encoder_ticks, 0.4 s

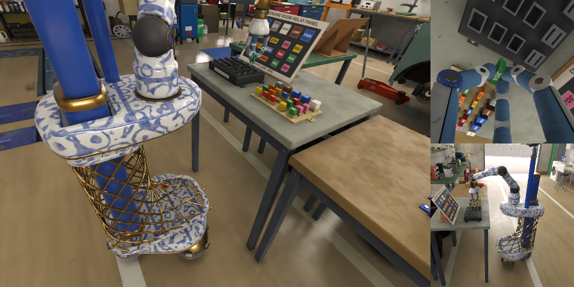R joints -51 44 -65 97 43 68 -25, 530 60 977, 0 -1 -100, 100 0 0, 2, tips 0 -16 146, 5 3 146, -5 3 146. Torso joints 534. Base. Camera -145 -663 1254, 44 63 -63, 85 -53 7
1463,2551,1305,3151,2535,2819,1760,2,0,-16,146,5,3,146,-5,3,146,534,0,0,2048

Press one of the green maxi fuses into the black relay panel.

1390,2592,1324,3069,2555,2854,1893,32,0,11,129,-26,-15,117,26,-15,117,535,0,0,2048
